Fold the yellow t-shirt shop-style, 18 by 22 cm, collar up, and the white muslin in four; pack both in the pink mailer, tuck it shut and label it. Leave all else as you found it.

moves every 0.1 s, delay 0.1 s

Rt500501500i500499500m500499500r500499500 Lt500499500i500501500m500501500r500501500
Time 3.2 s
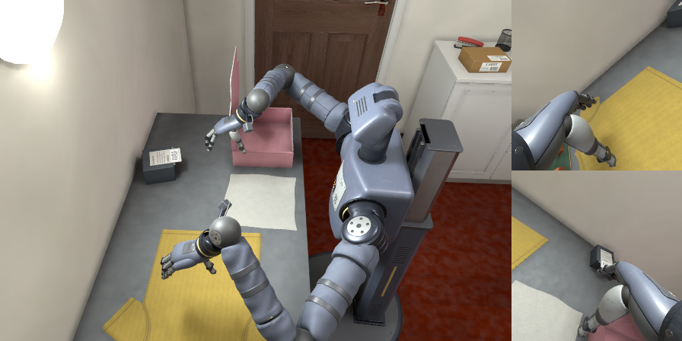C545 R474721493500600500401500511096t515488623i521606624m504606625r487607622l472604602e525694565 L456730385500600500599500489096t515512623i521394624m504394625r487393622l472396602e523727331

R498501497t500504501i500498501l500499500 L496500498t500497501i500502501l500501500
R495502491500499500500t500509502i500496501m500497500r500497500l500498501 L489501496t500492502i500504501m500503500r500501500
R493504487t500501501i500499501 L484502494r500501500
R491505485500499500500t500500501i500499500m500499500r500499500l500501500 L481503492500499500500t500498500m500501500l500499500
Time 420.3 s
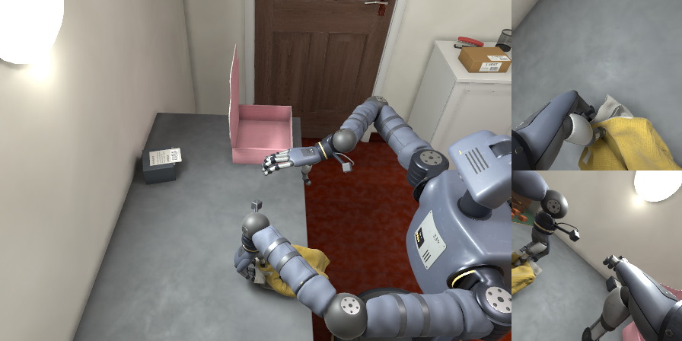C545 R523725461454588490414452481096t515463606i522630607m504630608r487631605l470623586e608711539 L503761405552585498585448496002t514467625i521450625m503450626r487453622l472451609e548706341

Rt501515513i500483514m500488511r500489509l500497504
Rt502519513i500483512m500486512r500486511l500493508
Rt501517509i500484509m500483511r500484511l502485513
Rt499511504m500487506r500490507
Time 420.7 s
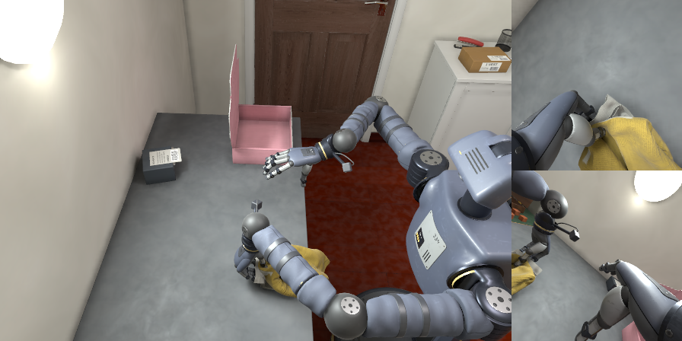C545 R523725461454588490414452481096t516480620i521613621m504618620r487619614l470617592e608711539 L503761405552585498585448496002t514467625i521450625m503450626r487453622l472451609e548706341

Rt499505502m500491503r500491505
Rr500494503l500495503
Rm500499501l500497502
hold
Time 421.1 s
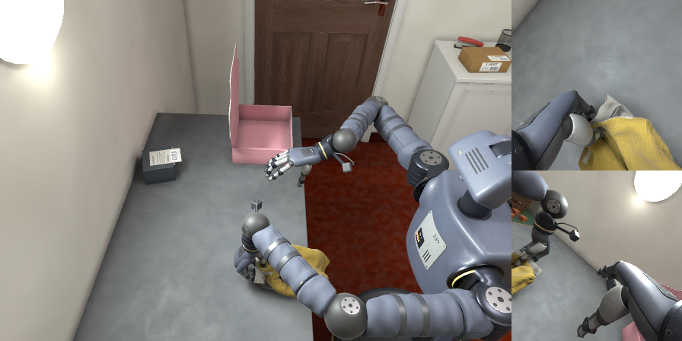C545 R523725461454588490414452481096t515488623i521604625m504606625r488608621l472605601e608711539 L503761405552585498585448496002t514467625i521450625m503450626r487453622l472451609e548706341

Lt502480494i500508497m501504497r500498500l500498500
Lt501489497i500498500m501498498r500493500l500495500
Lt501496499i500492501m501494499r501493499l501493500
Li500490501m501494499r500493500l501494500
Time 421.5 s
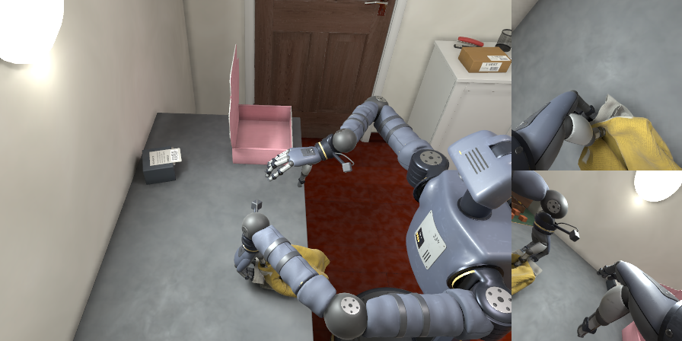C545 R523725461454588490414452481096t515488623i521604625m504606625r488607621l472604602e608711539 L503761405552585498585448496003t515466625i521449626m503447626r487448622l472448609e548706341

Li500490500l500494500
Lt500496499i501490499r500497500
hold
Lt500500499i500500498m500498500r500497500l500497500
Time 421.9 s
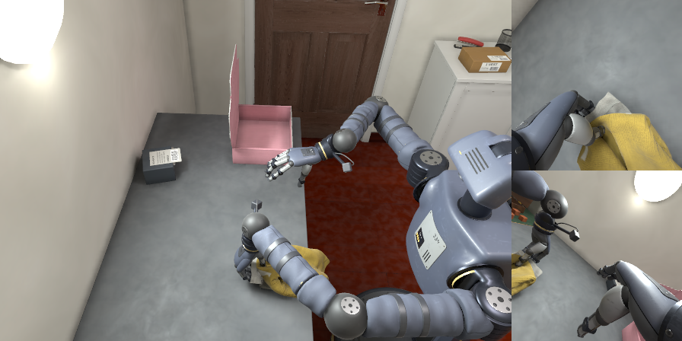C545 R523725461454588490414452481096t515488623i521604625m504606625r488607621l472604602e608711539 L503761405552585498585447496008t515463624i521439626m504442625r488443622l472441609e548706341

Li500503499m500499500
Lt500505500i500501500m500497500r500496500l500495500
Lr500497500l500497500
L499500500t500506500i500496500m500495500r500495500l500495500
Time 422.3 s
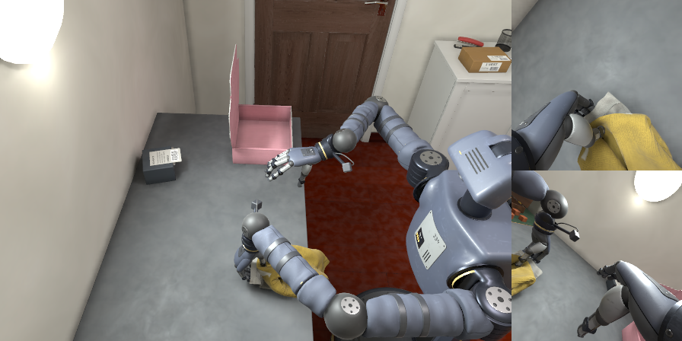C545 R523725461454588490414452481096t515488623i521604625m504606625r488607621l472604602e608711539 L503761405552585498585448496011t515466624i521439625m504440625r488439622l472437609e548706341

Lt500504500
hold
hold
Lt500503500i500497500m500497500r500497500l500497500
L500499500
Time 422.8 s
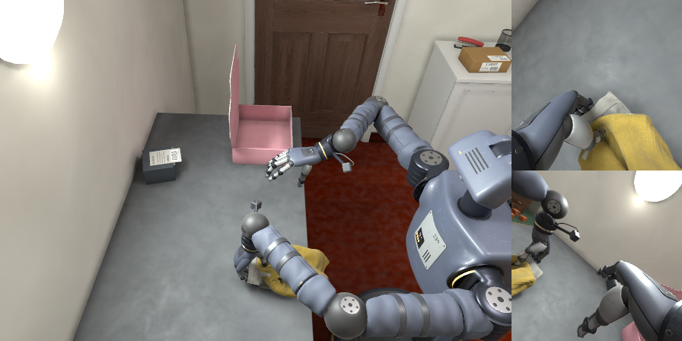C545 R523725461454588490414452481096t515488623i521604625m504606625r488607621l472604602e608711539 L502761405552585498585447496020t515470624i521435625m504436625r487435622l472433609e548706342

Lt500505500i500496500m500496500r500496500l500496500
L499499500m500497500r500497500l500497500
Lt500505500i500496500m500496500r500496500l500496500
hold
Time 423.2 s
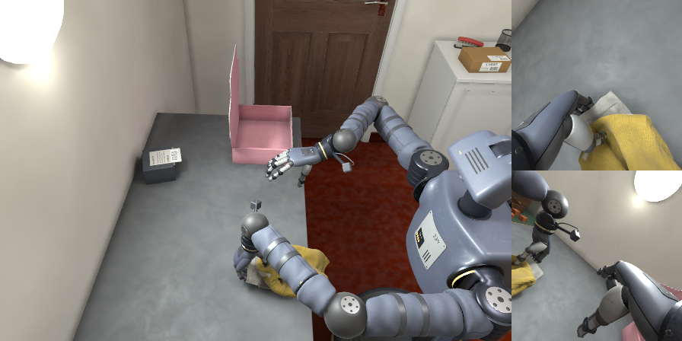C545 R523725461454588490414452481096t515488623i521604625m504606625r488607621l472604602e608711539 L502761405552585498585447496029t515475624i521431625m504431625r487431622l472429609e548706342

L499499500m500497500r500497500l500498500
L497497500r500499500l500499500
L495495499t500502500i500498500r500499500l500498500
L494494499500500501500m500499500r500499500
